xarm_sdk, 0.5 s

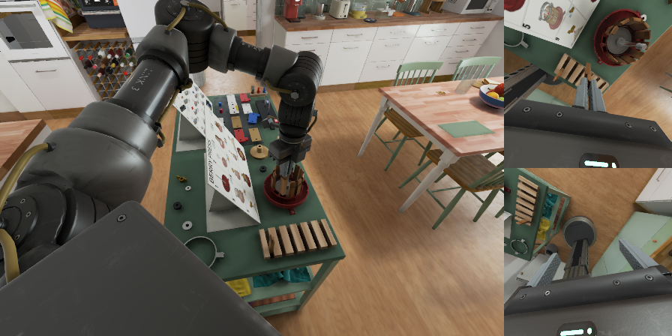R 322 -216 494, 0 0 -100, 0 -100 0, 110. L 519 243 259, -1 0 -100, 95 -32 -1, 5. Base. Head 38 46. Camera 113 50 735, 54 43 -73, 62 -78 0
right.set_servo_cartesian([321.7, -215.6, 494.2, -179.9, 0.0, -0.1])
right.set_gripper_position(850)
left.set_servo_cartesian([519.4, 242.7, 259.2, -179.6, 0.2, 71.3])
left.set_gripper_position(39)
base.move(0.0, 0.0, 0.0)
head.move(38.4, 46.4)

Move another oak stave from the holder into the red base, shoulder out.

right.set_servo_cartesian([321.3, -216.0, 494.1, -179.9, 0.0, -0.1])
left.set_servo_cartesian([582.0, 297.1, 228.1, -180.3, 0.0, 78.3])
left.set_gripper_position(0)
